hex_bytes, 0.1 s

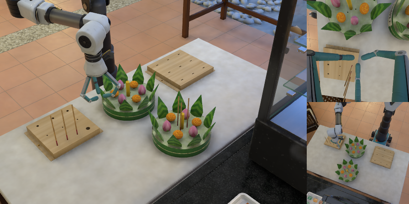R -210 905 1156, 2 100 8, 36 7 -93, 21, tips 0 -18 168, 15 9 168, -14 8 168. Base. Camera 1056, -1 62 78, 100 1 0

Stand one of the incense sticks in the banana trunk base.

6FF7F17A57C57DC71BDFF800800800800800800800800800800800800
